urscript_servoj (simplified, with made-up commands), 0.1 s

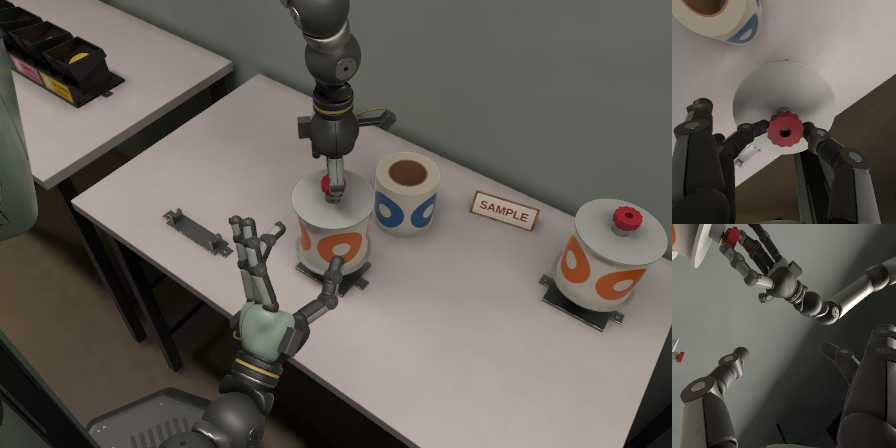R joints -36 27 -8 112 -11 48 -28, 389 -153 1110, 70 57 42, -66 31 68, 84, tips 0 -51 145, 23 99 133, 0 50 147, -23 102 129. L joints 106 5 -128 93 -52 14 -113, 513 19 1036, 0 -1 -100, -35 -94 1, 34, tips 0 28 145, 23 -85 143, 0 -24 146, -23 -80 145. Torso joints 915. Base. Camera 216 -582 1682, 30 59 -75, 90 -45 0
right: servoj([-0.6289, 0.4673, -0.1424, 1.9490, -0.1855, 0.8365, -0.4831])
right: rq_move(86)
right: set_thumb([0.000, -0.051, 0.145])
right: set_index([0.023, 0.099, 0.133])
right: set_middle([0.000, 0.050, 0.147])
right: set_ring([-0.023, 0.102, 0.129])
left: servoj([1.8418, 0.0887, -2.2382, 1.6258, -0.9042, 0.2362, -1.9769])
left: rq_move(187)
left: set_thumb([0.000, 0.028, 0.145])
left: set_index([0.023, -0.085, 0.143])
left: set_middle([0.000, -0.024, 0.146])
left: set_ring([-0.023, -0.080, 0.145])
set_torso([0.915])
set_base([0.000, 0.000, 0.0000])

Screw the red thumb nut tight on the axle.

right: servoj([-0.6290, 0.4674, -0.1424, 1.9479, -0.1855, 0.8379, -0.4833])
right: rq_move(85)
right: set_index([0.023, 0.102, 0.130])
right: set_middle([0.000, 0.051, 0.147])
left: servoj([1.8479, 0.0907, -2.2444, 1.6309, -0.8896, 0.2387, -2.4181])
left: rq_move(216)
left: set_thumb([0.000, 0.015, 0.141])
left: set_middle([0.000, -0.005, 0.139])
left: set_ring([-0.023, -0.079, 0.145])
set_base([0.000, 0.000, 0.0004])
